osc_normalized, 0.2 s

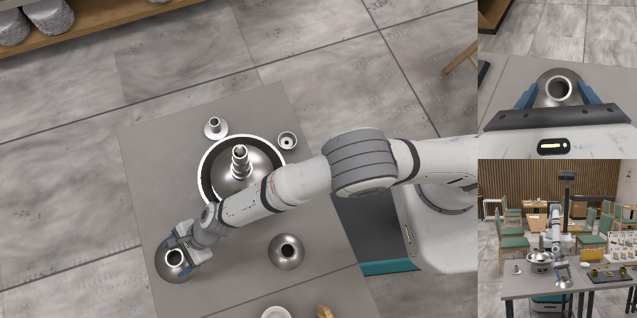R 792 105 46, 62 29 -73, 42 -91 0, 79. Camera 590 171 999, 0 -33 -95, -99 11 -4

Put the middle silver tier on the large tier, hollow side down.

[0.001, 0.001, 0.003, 0.000, 0.000, 0.000, 0.24]
